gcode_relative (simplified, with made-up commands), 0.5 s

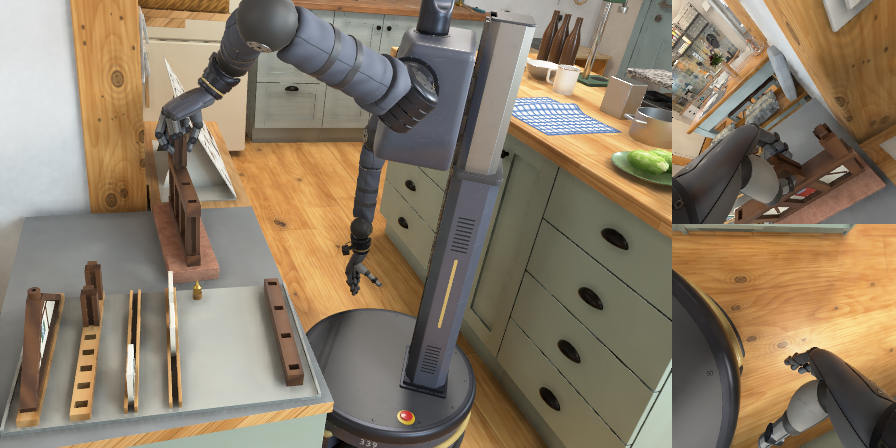R 121 -309 288, -65 17 -74, 69 -29 -67, 96, tips 15 -12 123, 21 106 124, 4 106 125, -13 107 122, -28 104 102. L 523 247 922, 1 4 -100, -83 -56 -4, 20, tips 14 -30 124, 24 -65 125, 7 -65 125, -10 -43 56, -22 -42 51. Base. Camera -10 1325 1413, 14 -87 -48, -97 -22 12

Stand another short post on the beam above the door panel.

T2 G91 G1 X0.8 Y-0.3 Z-9.6 A0.0 B0.0 C0.0 S5.5
